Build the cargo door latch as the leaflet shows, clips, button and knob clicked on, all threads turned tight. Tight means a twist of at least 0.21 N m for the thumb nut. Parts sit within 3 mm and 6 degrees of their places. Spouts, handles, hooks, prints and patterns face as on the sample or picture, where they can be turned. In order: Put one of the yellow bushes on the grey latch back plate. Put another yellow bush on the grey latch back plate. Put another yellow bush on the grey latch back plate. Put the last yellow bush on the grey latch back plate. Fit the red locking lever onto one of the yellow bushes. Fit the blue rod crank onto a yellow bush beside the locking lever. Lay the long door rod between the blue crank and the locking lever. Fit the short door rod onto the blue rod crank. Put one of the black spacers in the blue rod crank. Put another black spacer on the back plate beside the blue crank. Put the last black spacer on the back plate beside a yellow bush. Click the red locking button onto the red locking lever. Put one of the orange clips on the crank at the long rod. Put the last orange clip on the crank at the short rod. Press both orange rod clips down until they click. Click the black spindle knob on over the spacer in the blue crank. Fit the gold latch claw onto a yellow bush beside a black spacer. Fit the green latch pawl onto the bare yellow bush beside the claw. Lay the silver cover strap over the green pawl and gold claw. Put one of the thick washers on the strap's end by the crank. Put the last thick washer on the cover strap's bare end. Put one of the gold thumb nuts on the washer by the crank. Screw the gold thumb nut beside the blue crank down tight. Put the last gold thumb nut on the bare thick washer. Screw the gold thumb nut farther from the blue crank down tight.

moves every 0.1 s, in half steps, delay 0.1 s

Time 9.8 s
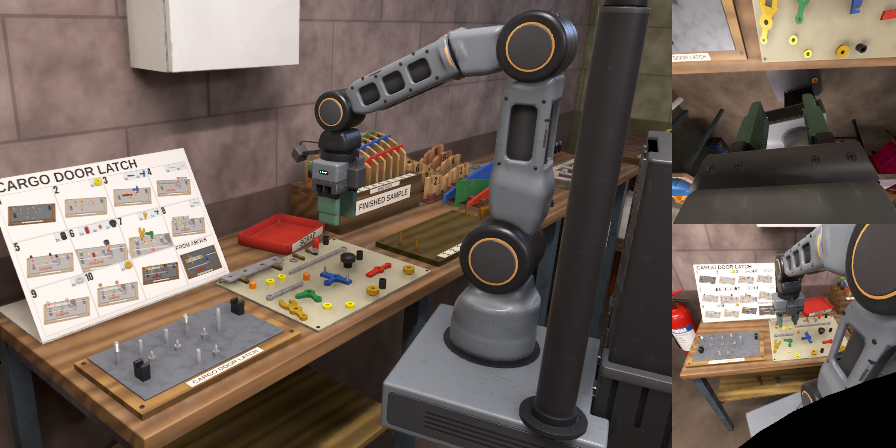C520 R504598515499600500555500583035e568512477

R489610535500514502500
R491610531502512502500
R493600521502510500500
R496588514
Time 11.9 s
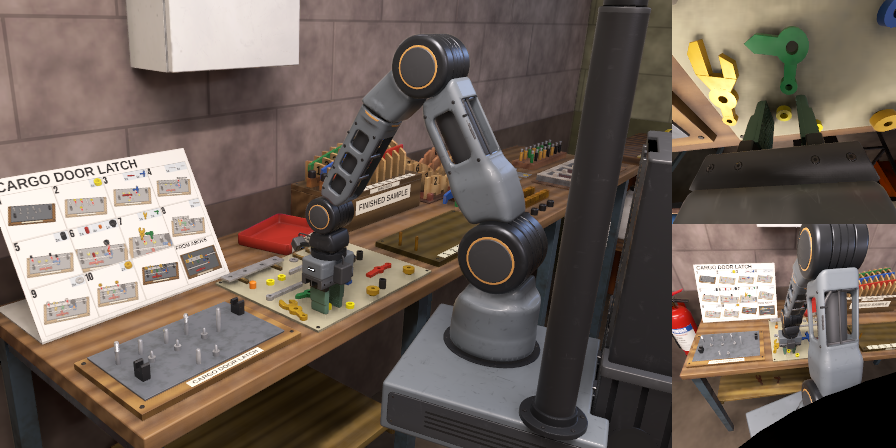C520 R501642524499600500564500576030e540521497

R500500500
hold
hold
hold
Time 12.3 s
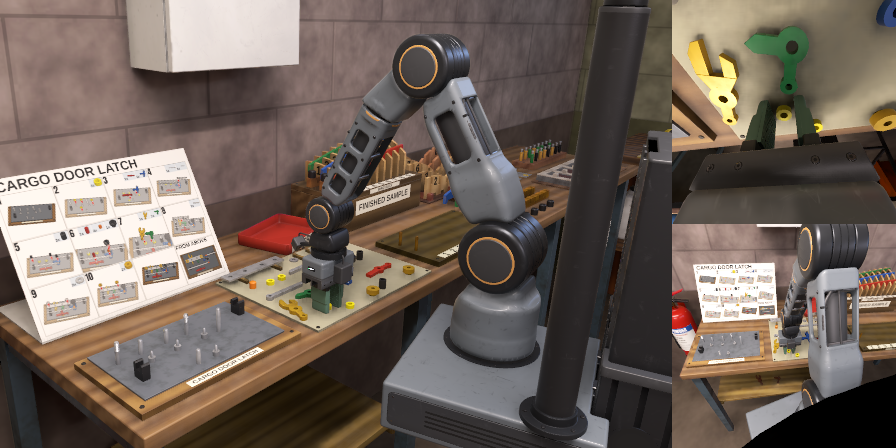C520 R501642524499600500564500576017e540521497

hold
hold
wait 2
R500490500
R500478498
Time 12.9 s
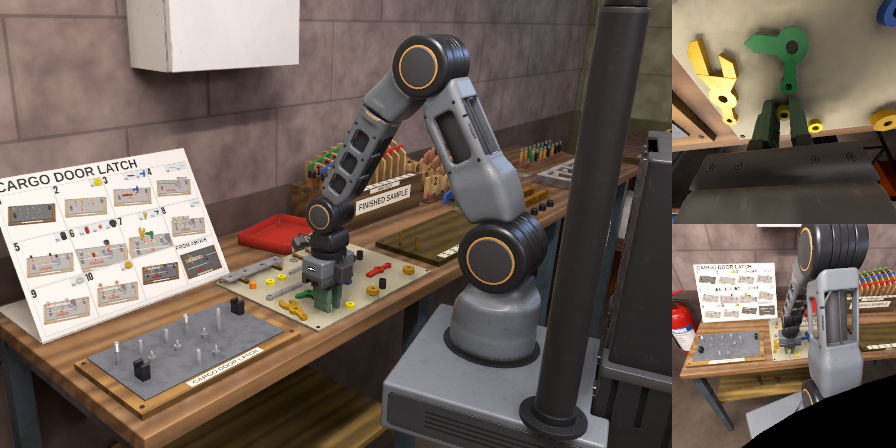C520 R501641524499600500564500576016e541521497

R498458498
R495442495
R487436492
R480440487
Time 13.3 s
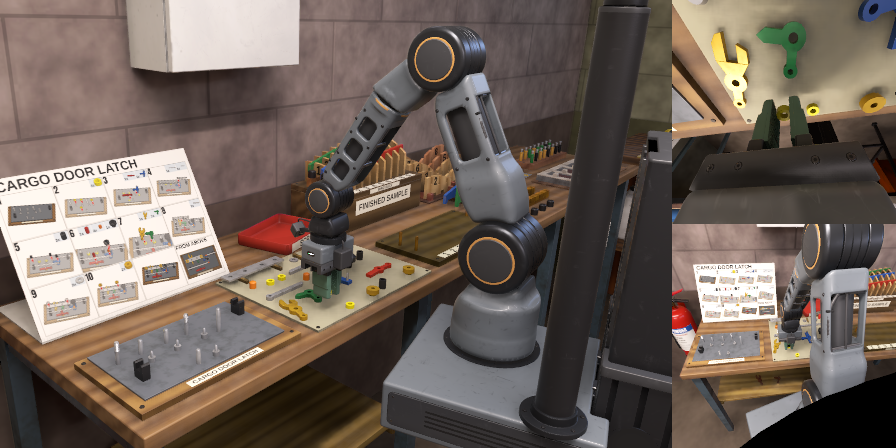C520 R500630522499600501564500576016e547517491

R474450484
R467456479
R459464474
R452472471
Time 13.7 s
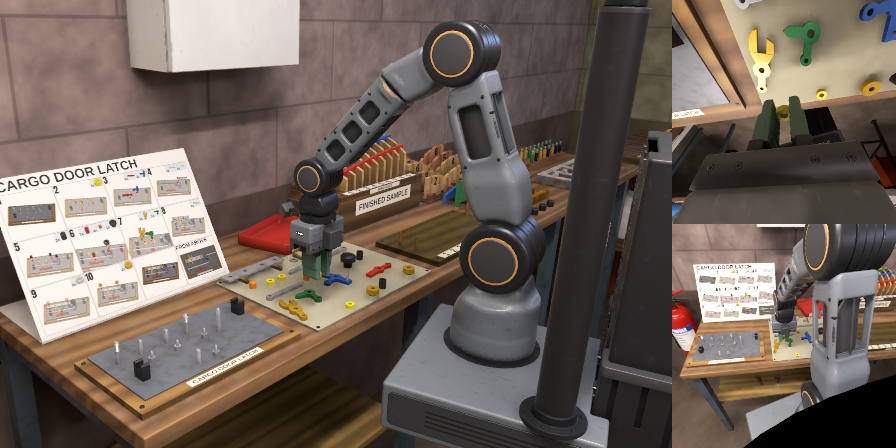C520 R493621518499600501565500576016e550516487

R446482466
R441488463
R432494456
R419498448
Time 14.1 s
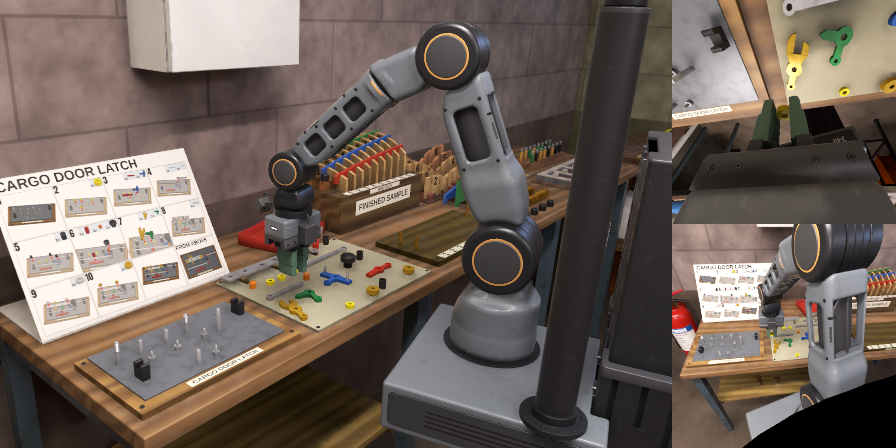C520 R481618510499600501565500576016e544517486

R411502443
R408504440
R417510445
R426514453
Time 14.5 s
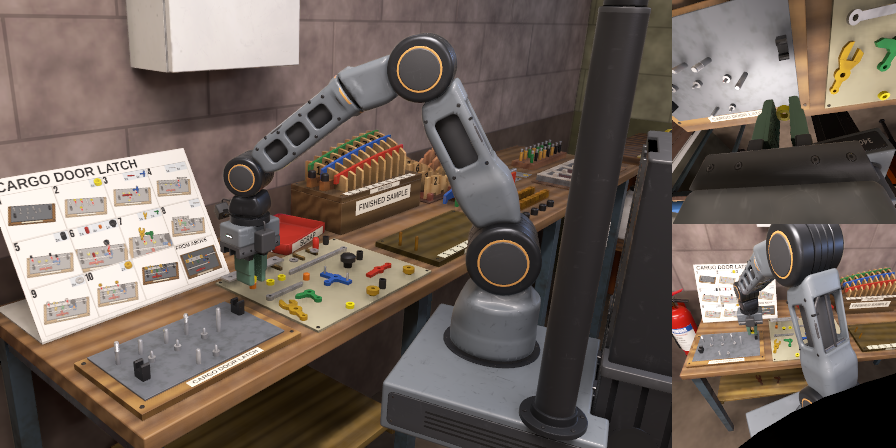C520 R463619498500600501564500576016e532523484

R442522465
R459530474
R478530487
R491526495
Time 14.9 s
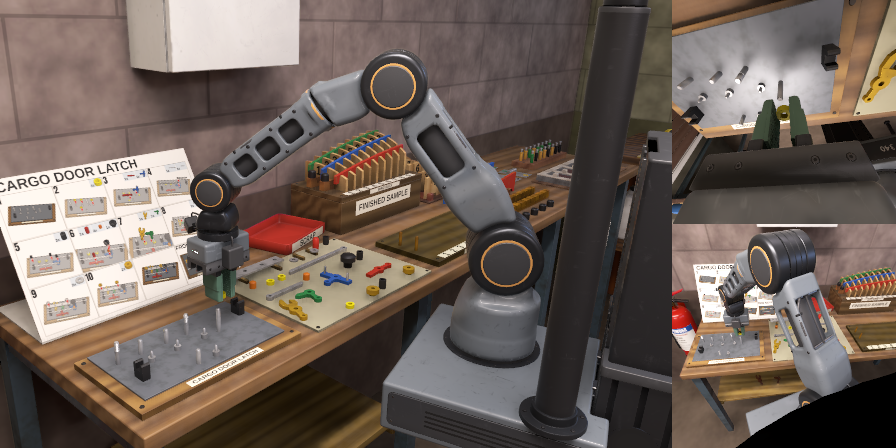C520 R453624492499600500564500576016e524528483

R498514500
R502506500
hold
hold
R500504500
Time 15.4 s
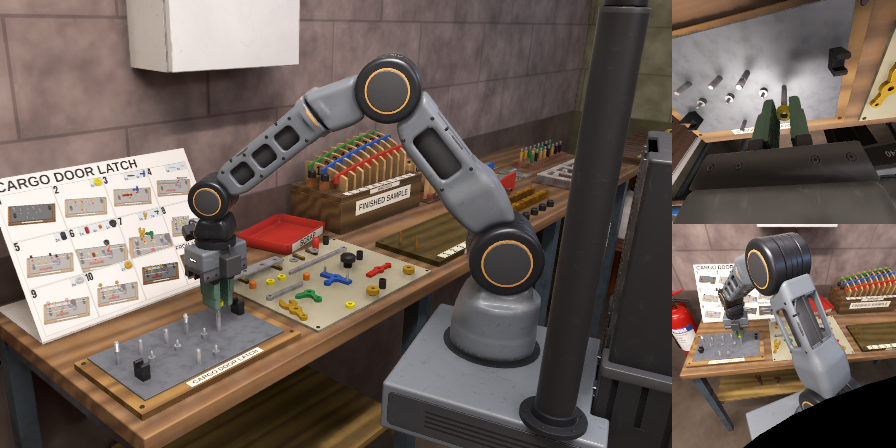C520 R453626492499600500564500576016e523529483

R500508500
R500514500
R500516502
R500522500
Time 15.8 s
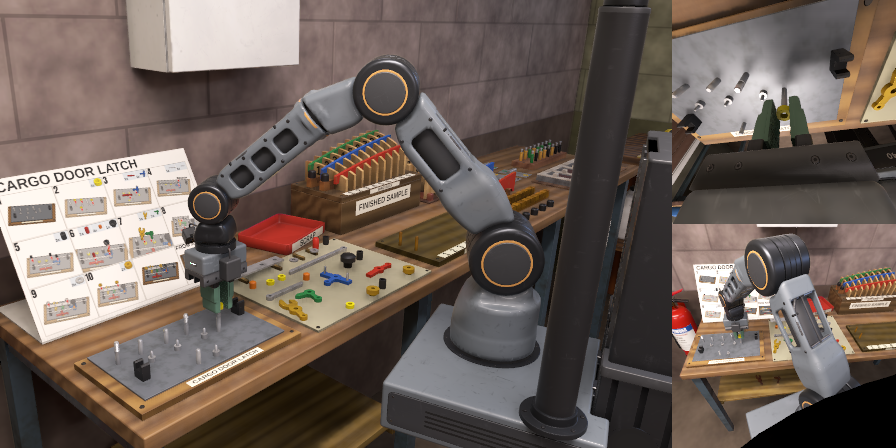C520 R453628492499600500564500576016e522530483

R500526500
R500530500
R502530500
R502530500
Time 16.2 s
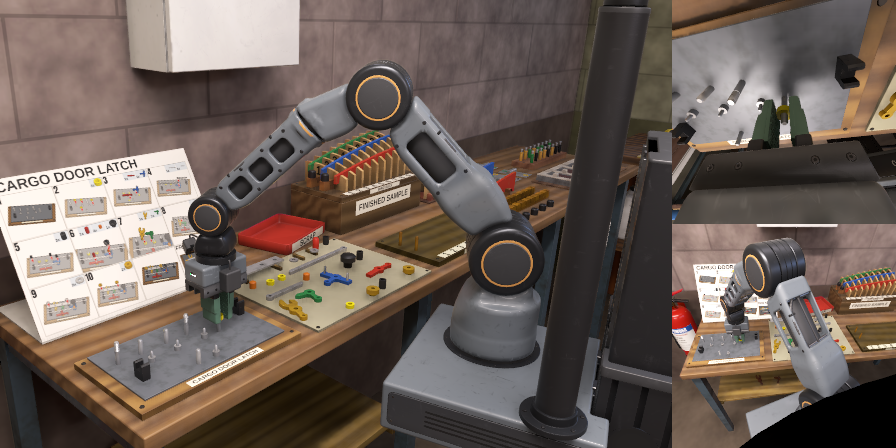C520 R453634492499600500564500576016e519532483

R500528500
R500520500
R500512500
hold
